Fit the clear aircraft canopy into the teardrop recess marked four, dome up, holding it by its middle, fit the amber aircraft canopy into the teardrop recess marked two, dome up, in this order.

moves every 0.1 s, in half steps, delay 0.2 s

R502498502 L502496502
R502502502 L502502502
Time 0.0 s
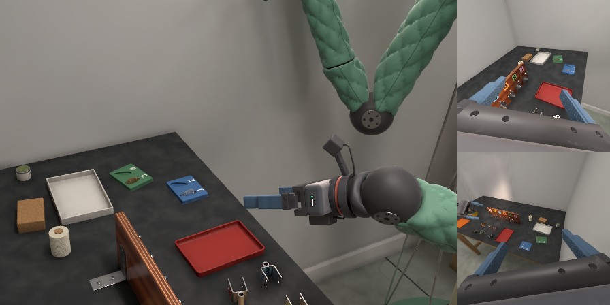C531 R516590589440542432421479557110e609671592 L523641448419538545558535574110e687659417

R502512502e498514498 L502512502e492514502
R502528502e496530498 L502528502e490532500
R502542502e498542498 L502540502e490544500
R500550502e506546498 L500548502e494544502
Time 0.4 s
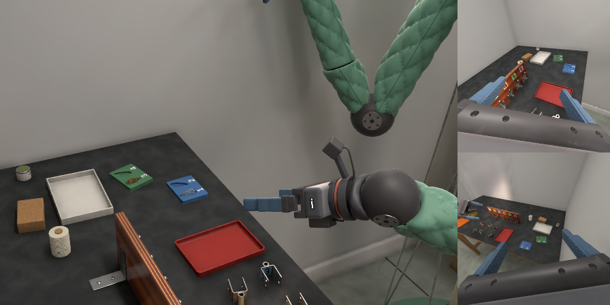C531 R516593589440542432420479557110e609674592 L523644448419538545558535574110e688662417

R502548504e508544498 L500548502e494542502
R504540504e502540498 L502540502e492540502
R504538502e498540498 L504536502e492540502
R502536502e496540500 L502534502e492540500
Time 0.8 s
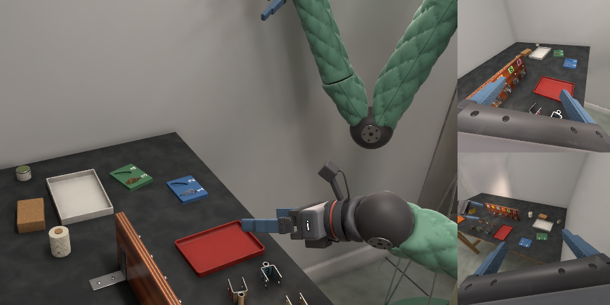C531 R516604589440542432420479557110e611684592 L523655448419538545558535574110e688671417

R500538502e498540500 L502538502e492540500
R500538502e498540498 L502538502e492540502
R502540502e498540498 L502538502e492542502
R502536502e496540500 L500534502e490542500
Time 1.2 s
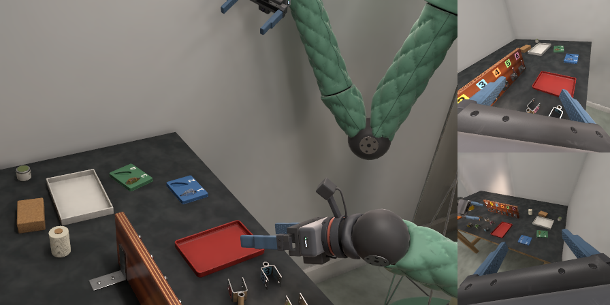C531 R516613588440542432420479557110e611692592 L523664448419538545558535574110e688680417

R502530502e490538500 L500530502e488540498
R502520504e484530500 L502518502e488532498
hold
R502498502
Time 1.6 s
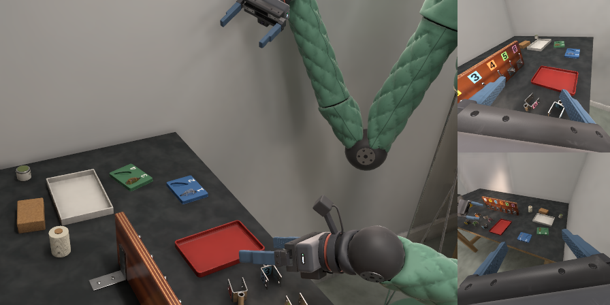C531 R516620589440542432420479557110e609701592 L523670448419538545558535574110e687688417

L502498502
hold
hold
Le494492490
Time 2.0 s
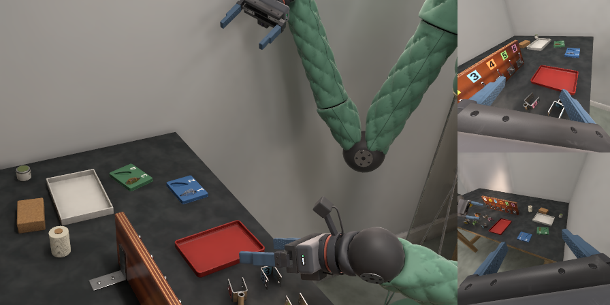C531 R516620589440542432420479557110e609701592 L523670448419538545558535574110e687689417

Le499470454
Le501446422
Le500434412
Le497430416
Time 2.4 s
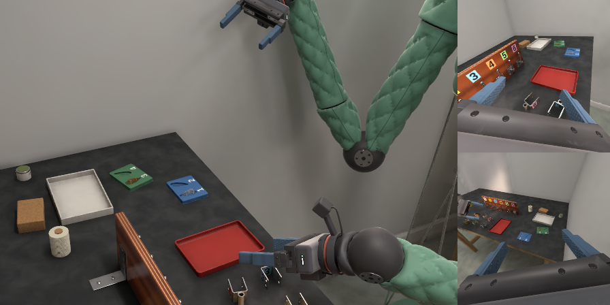C531 R516620589440542432420479557110e609701592 L523671448419538545558535574110e688682408

Le493430422
R502498504 L502496502e489430430
Le485428434
Le483428440
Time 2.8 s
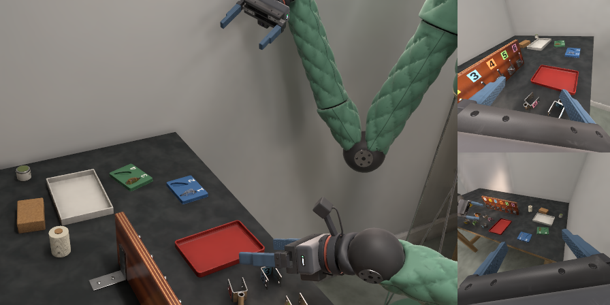C531 R516620588440543432420479557110e609701592 L523671448419538545558535574110e688668391

Le481430446
Le479430450
Le477432454
Le475436460
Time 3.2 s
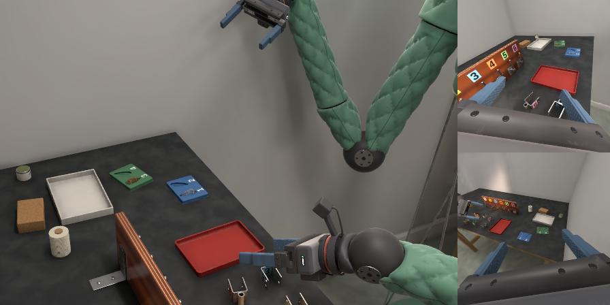C531 R516620588440543432420479557110e609701592 L523671448419538545557535574110e686652379

Le475438464
Le475438468
Le472440472
Le472444476
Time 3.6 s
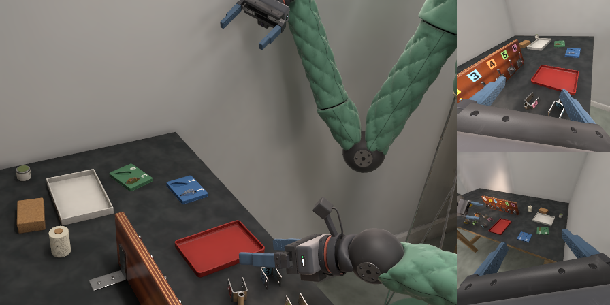C531 R516620588440543432420479557110e609701592 L523671448419538545558535574110e682639371

Le472448480
Le472448480
Le472450482
Le474456486
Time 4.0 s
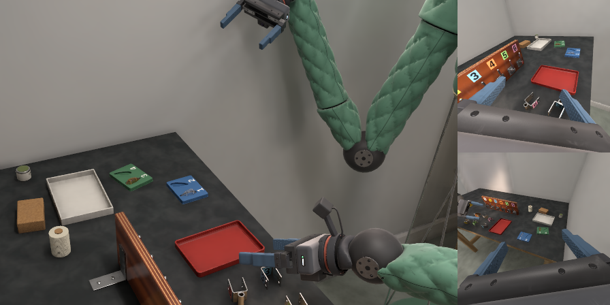C531 R516620588440542432420479557110e609701592 L523671448419538545558535574110e678628366

Le474458488
Le474460490
Le472462492
Le476464492
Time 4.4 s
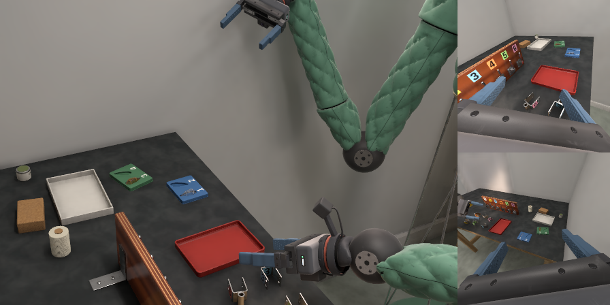C531 R516620588440543432420479557110e609701592 L523671448419538545558535574110e675620363

Le476468494
Le476470496
Le478472496
hold
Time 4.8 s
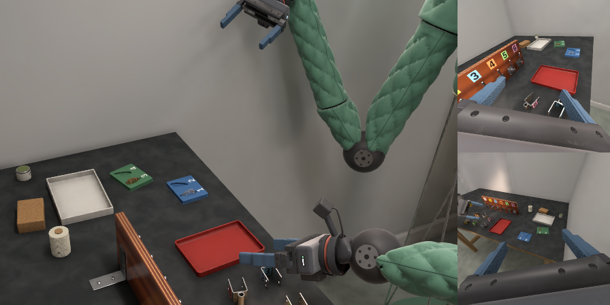C531 R516620588440542432420479557110e609701592 L523671448419538545558535574110e672614362

hold
hold
L494496518500498494460
L483496536502496486460
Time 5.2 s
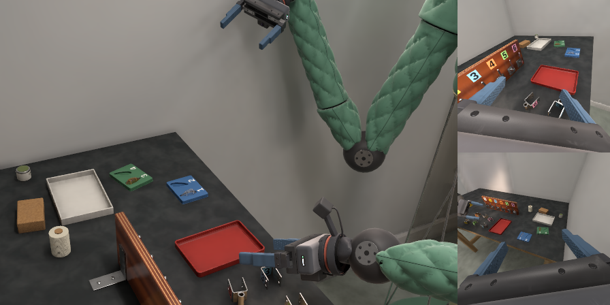C531 R516620588440542432420479557110e609701592 L523671448419538545558535574110e672613361

L475496550506494480460
L473496556508492474460
L475500562509490470460
L475500562509488468460
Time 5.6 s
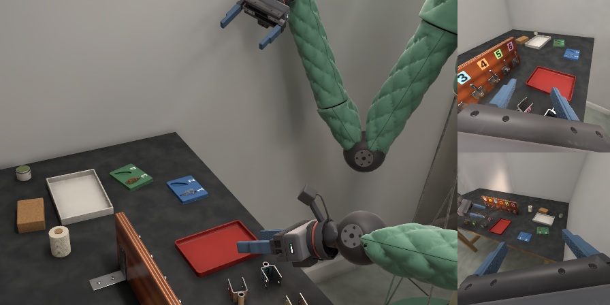C531 R516620588440543432420479557110e609701592 L518670457424547544559523578070e660610364

L477504562509486466470
L477500560507484468500
L481502558505482470500e421500535
L481502558505480470500e419500539
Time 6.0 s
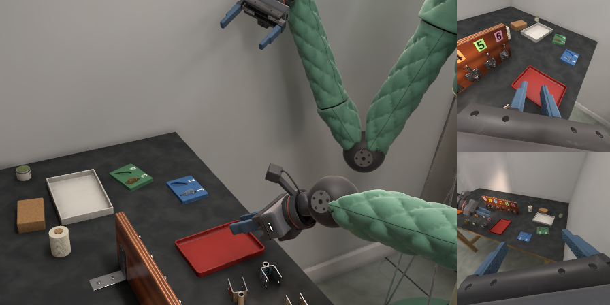C531 R516620588440543432420479557110e609701592 L513672469432562539554505584027e645609369

L479504558505476470500e421506543
L479504556504474472500e423514549
L481504554502474476500e427512549
L483506554500472478500
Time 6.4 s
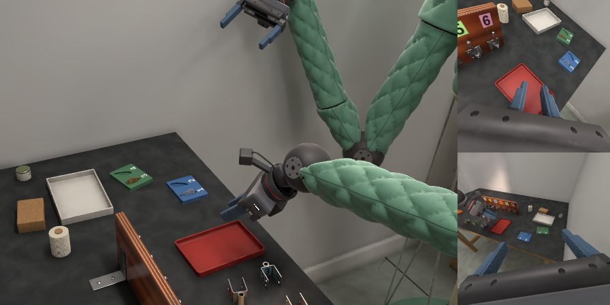C531 R516620589440543432420479557110e609701592 L508673481442575531538491592027e629610378

L481504552500468480500
L481504550498468484500
L481504550498466486500
L481504550498464490500e435512563
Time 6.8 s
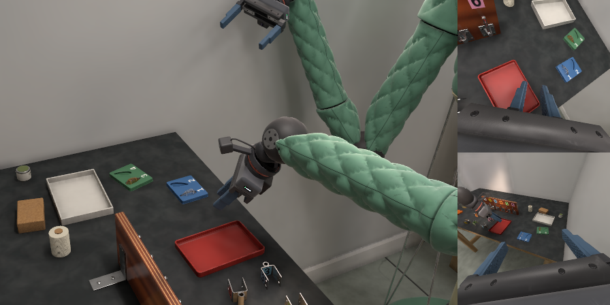C531 R516620589440542432420479557110e609701592 L504675493448583519514487598027e616613389

L481504550496464494500e433498563
L479504548494464498500e435502567
L479506552492466502500e437512575
L475506556488466504500
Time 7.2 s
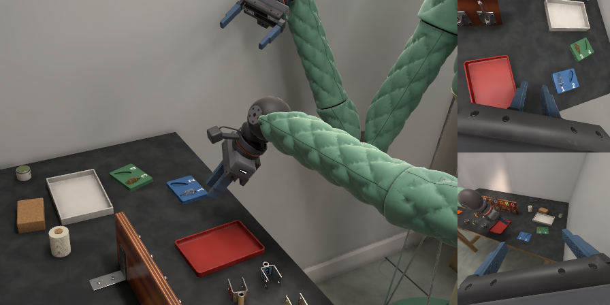C531 R515620589440542432420479557110e609701592 L499676503450586503487489599027e603614402

L475506556486468506500
L477510554486466508500
L479514548486466508500
L479518546488468508500
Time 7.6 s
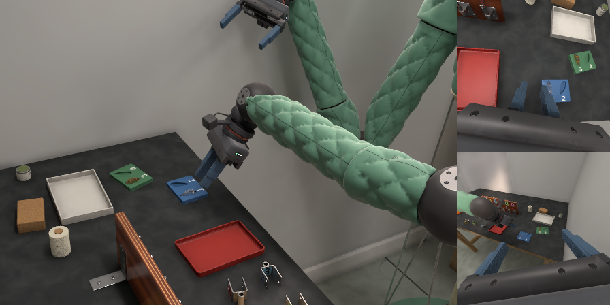C531 R515620589440542432420479557110e609701592 L494679515448584482463497593027e590618420

L479526540494480504500
L481534532498492502500
L488532520
L494524510
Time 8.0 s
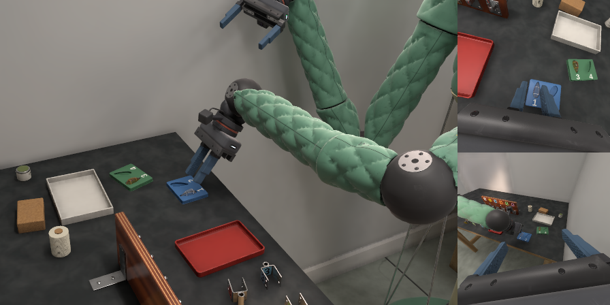C531 R515620589440542432420479557110e609701592 L489685524450581469448500586027e584622436

L500512504
hold
hold
hold
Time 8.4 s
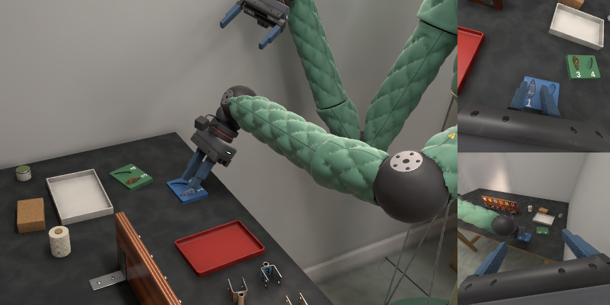C531 R516620589440542432420479557110e609701592 L488689526449581469449500586027e583624438

hold
hold
L504494496
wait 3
L498504496
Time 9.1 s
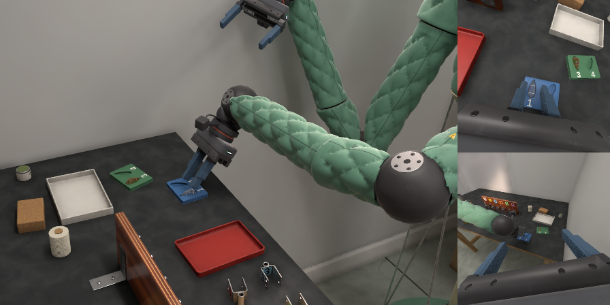C531 R515620589440542432420479557110e609701592 L488688526449581469449500586027e584624438

L492514492
L492518492
L496516496
L498512496
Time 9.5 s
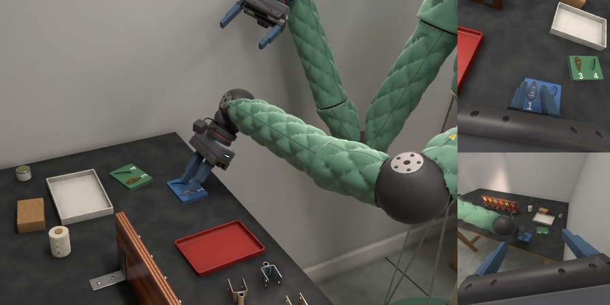C531 R515620589440542432420479557110e609701592 L486691525449581469448500586027e584625438

L502506498e496500508
L502502500
L502498500
hold
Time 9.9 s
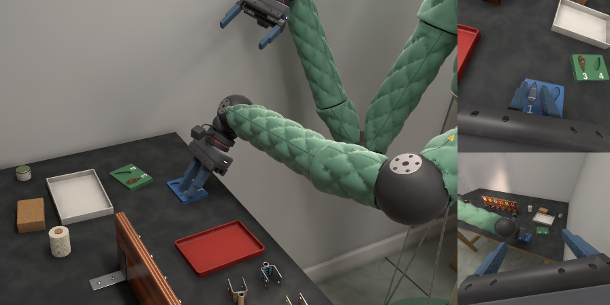C531 R515620589440542432420479557110e609701592 L486694524449581469449500586027e584625439

L502496498500500500497
hold
L504496500500500500497
L504496500
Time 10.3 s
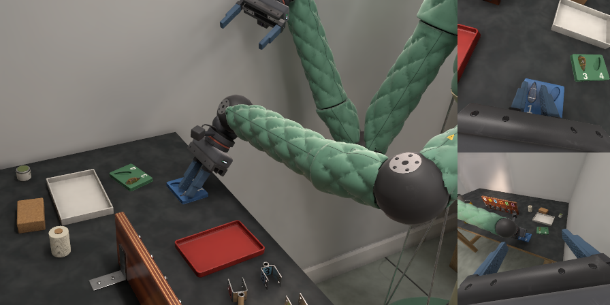C531 R515620589440542432420479557110e609701592 L486694524449581469449500586024e584625439

L502496498500500500497
L502496498
L502496500500500500497
hold
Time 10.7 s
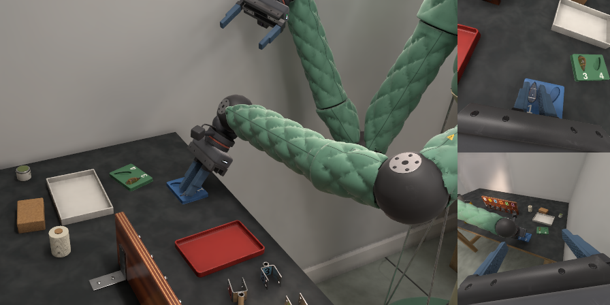C531 R515620589440542432420479557110e609701592 L486694524450581469449501586019e584625439

L502496498500500500497
L504496498
L504496498500500500497
hold
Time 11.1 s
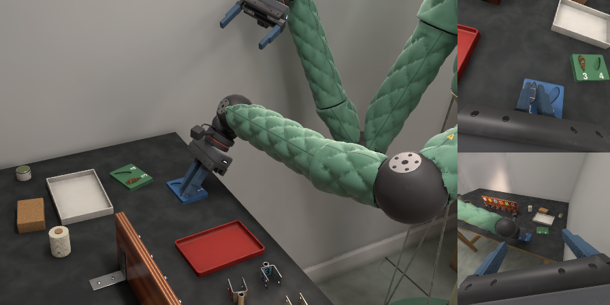C531 R515620589440542432420479557110e609701592 L486694524450581469449501586013e584625439

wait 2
L502492500
L502484500
L502478500
L500474500502502502500
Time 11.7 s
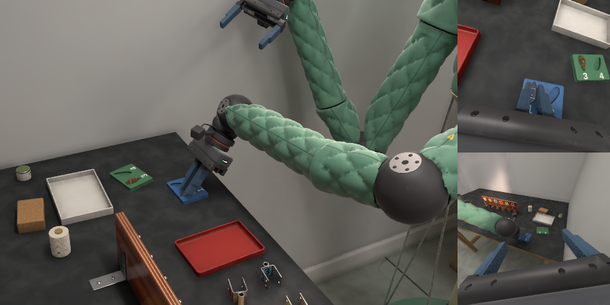C531 R515620589440542432420479557110e609701592 L486693524450581469449501586013e583625438

L488472510502508500500
L472474522500516500500
L447480537500524500500
L429486549500528500500
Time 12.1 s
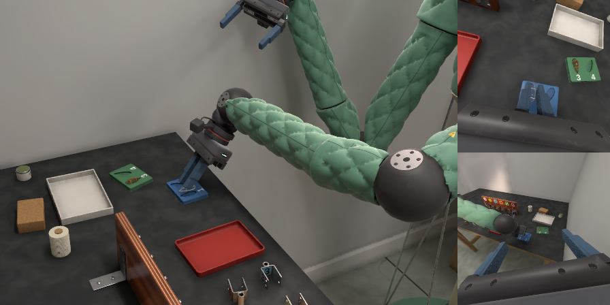C531 R516620589440542432420479557110e609701592 L483688526448581472452500588013e582622439

L419490557500530500500
L421496559500528502500
L429500551500524502500
L445502539500518502500
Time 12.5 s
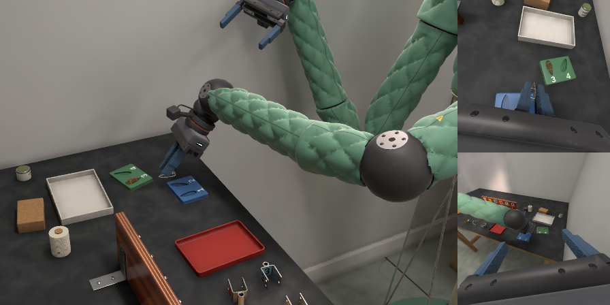C531 R515620589440542432420479557110e609701592 L468686537444581483471501596013e576619452

L460502527502512502500
L476504518502506500500
L490502508
hold
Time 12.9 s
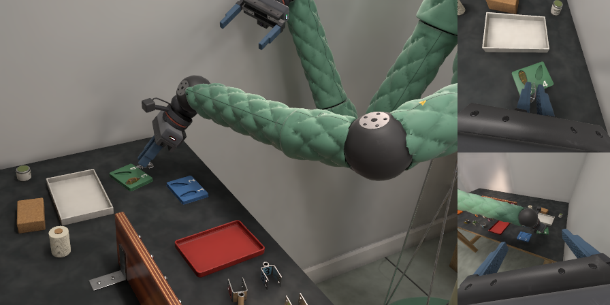C531 R515620589440542432420479557110e609701592 L456688545442581489482500598013e574618461

L502496498500500502500
hold
L500498500
L490500498
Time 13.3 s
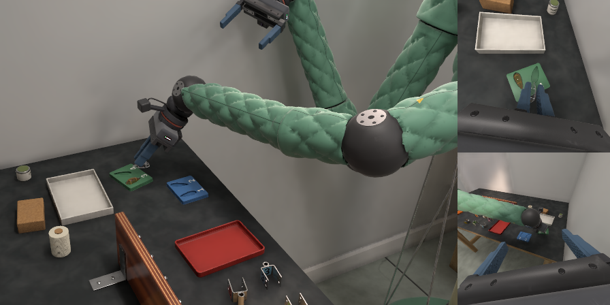C531 R515620589440542432420479557110e609701592 L455688546442581490483500598013e574618462

L476504496500502500500
L468506493
L464506493
L470504493
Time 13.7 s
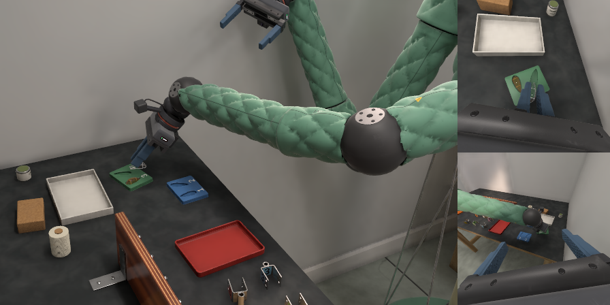C531 R515620589440542432420479557110e609701592 L451689545442581490483500599013e573618466

L476504494
L488504496
L496502496
L502502498
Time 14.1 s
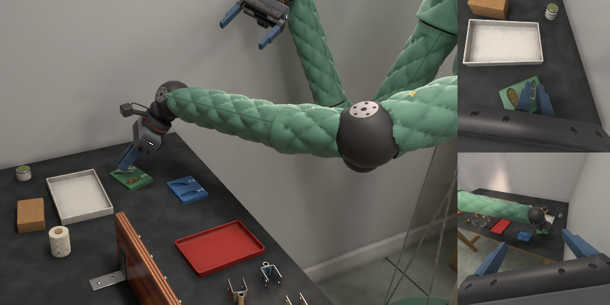C531 R515620589440542432420479557110e609701592 L444691544442581490484500599013e572619471

L504502500
L504502500
L502502500
L502502500
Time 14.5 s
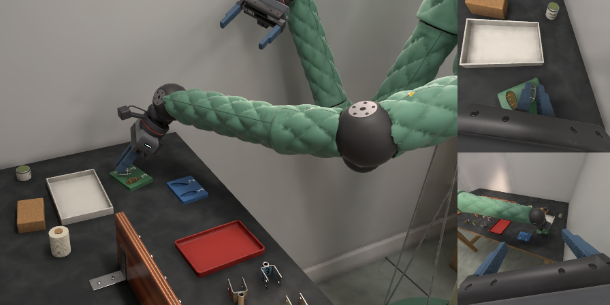C531 R516620589440542432420479557110e609701592 L444693544442581490484500599013e572619471

L504502498
hold
L504498498
hold
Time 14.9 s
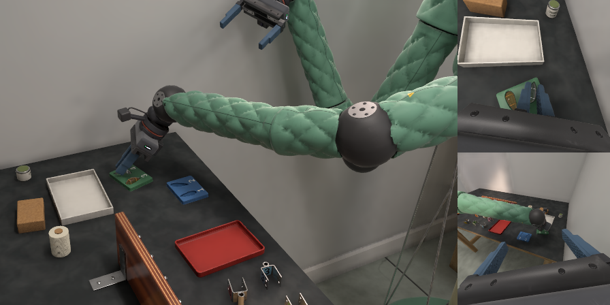C531 R515620589440542432420479557110e609701592 L444694544442581490484500599013e572620472

hold
L502498498500500500514
hold
hold
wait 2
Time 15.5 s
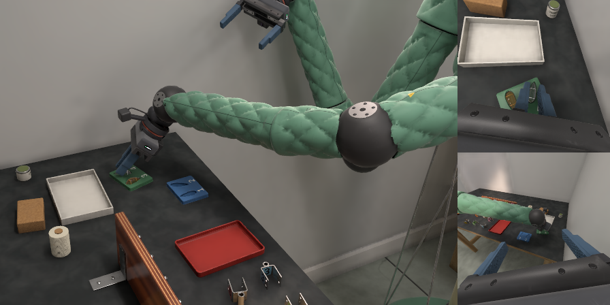C531 R515620589440542432420479557110e609701592 L444694544442581490484500599027e572620472

hold
L504488500
L504478500
L504474498500494502500
L508476496500486504500
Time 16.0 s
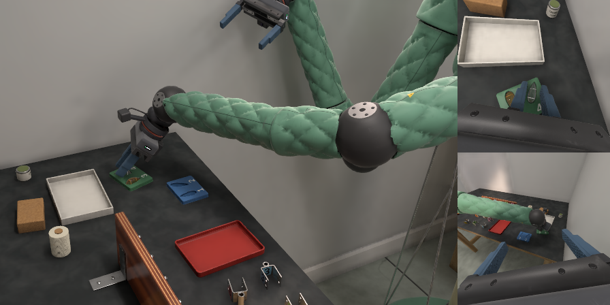C531 R515620589440542432420479557110e609701592 L444693544442581490484500599027e572619471

L512480492498478506500
L514484486498470508500
L518488486498466510500
L522492486496464510500e491492538
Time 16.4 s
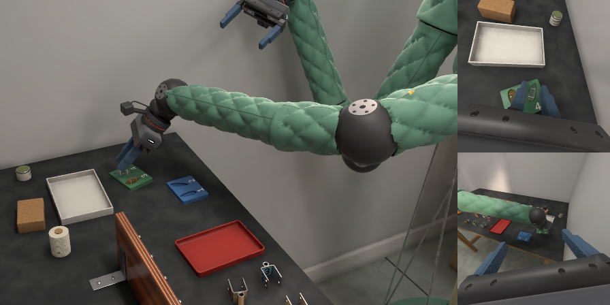C531 R515620589440542432420479557110e609701592 L445689543441579482472500596027e572618472

L522494484494464508500e489480542
L522494482494464508500e489484546
L522498482494466508500
L520500484496472506500
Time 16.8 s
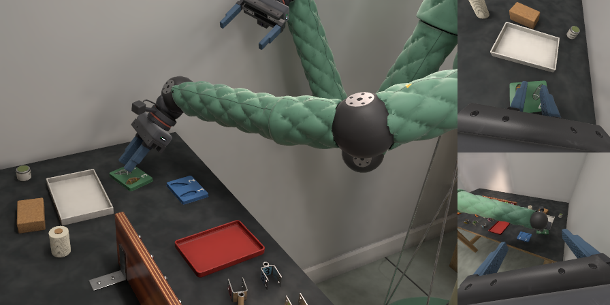C531 R515620589440542432420479557110e609701592 L449688540443574464447500585027e570615476

L518504486496478504500e495498540
L514504488496484502500e495488536
L510500494498490502500e497492530
Le502504522
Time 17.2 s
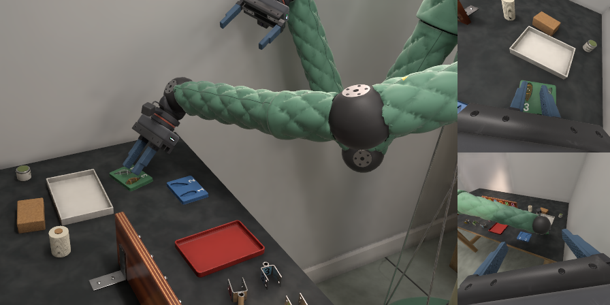C531 R515620589440542432420479557110e609701592 L452689537448570451432500573027e569613480

hold
L504496498
hold
L502500496
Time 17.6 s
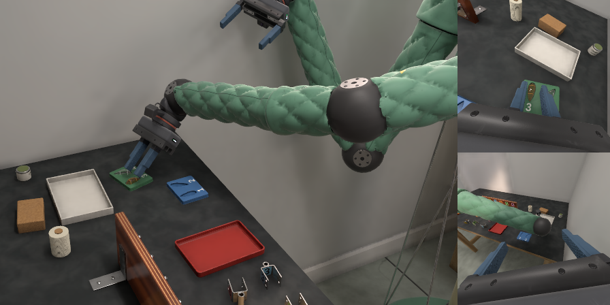C531 R515620589440542432420479557110e609701592 L453690536449569449430500571027e569613480

L498506494
L496510492
L496512492500502500500
L500510496
L502506498
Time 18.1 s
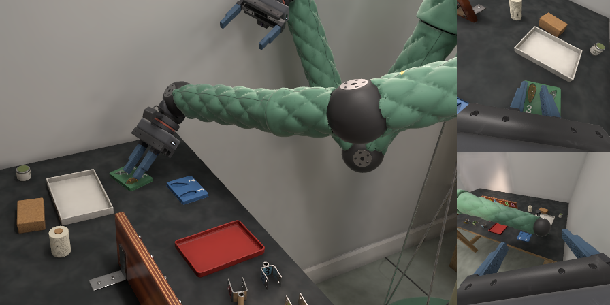C531 R515620589440542432420479557110e609701592 L452692535449570449430500571027e569614481

L504502498
L504498498
L504496498500500500497
hold
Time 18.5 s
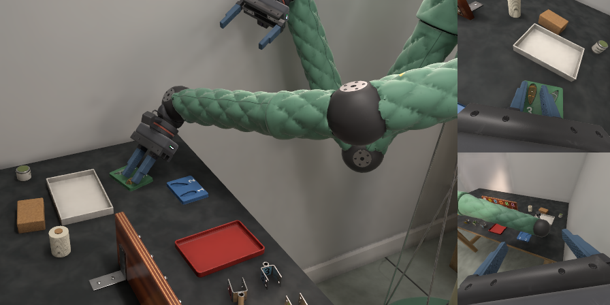C531 R515620589440542432420479557110e609701592 L452694535449570450430500572027e570615481

hold
L502496498502500500497
hold
L504496500500500500497
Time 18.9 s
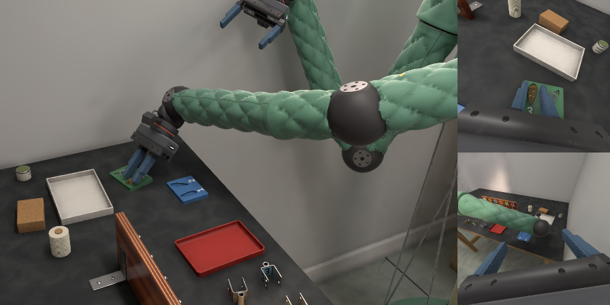C531 R515620589440542432420479557110e609701592 L452694535449570450430500572021e570615481

L504496500
L504496500500500500497
hold
L504496498500500500497
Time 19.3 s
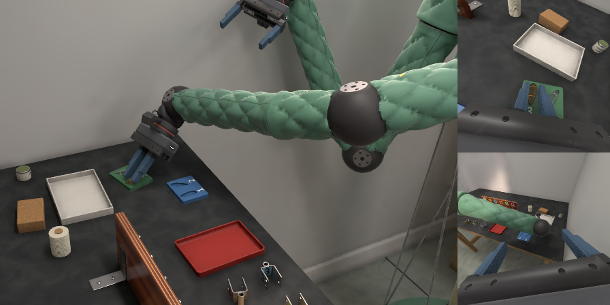C531 R515620589440542432420479557110e609701592 L452694535449570450430500572015e570615481

hold
L502496498
hold
hold
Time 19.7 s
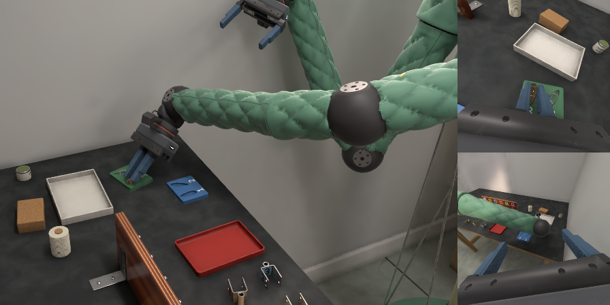C531 R515620589440542432420479557110e609701592 L452694535449570450430500572014e570615481

hold
hold
hold
L504496500
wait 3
L504490498
L504484498
L504476500
L504472500
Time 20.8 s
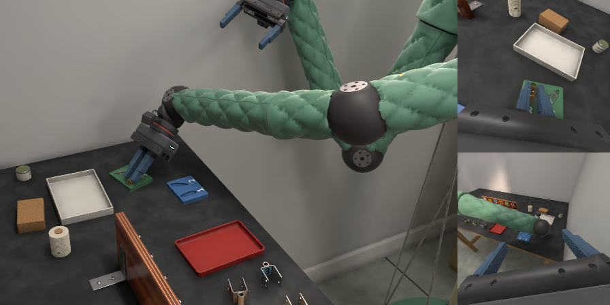C531 R515620589440542432420479557110e609701592 L452693535449570450430500572014e570614481

L510472500500508500500
L518478500500516500500
L532482499500524500500
L548484499500530500500
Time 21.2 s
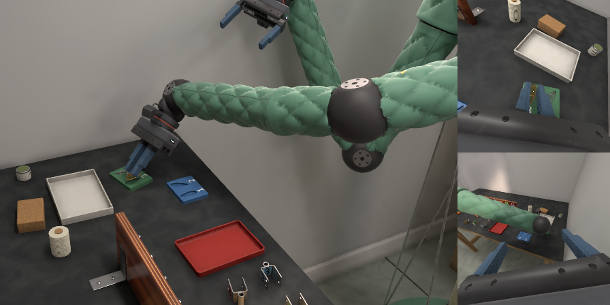C531 R515620589440542432420479557110e609701592 L453688535447570452433500574014e569611475

L558488499500532500500
L564492501500532500500
L566494503500532500500
L570496503502534500500
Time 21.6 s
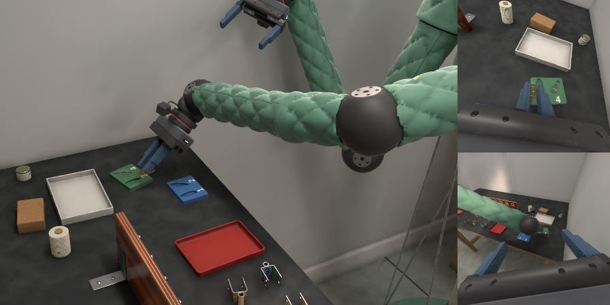C531 R516620589440542432420479557110e609701592 L463686535438570465451500587014e571608457

L570498501502534500500e519488434
L572502499500532500500
L566504501500528498500
L560506501500524498500
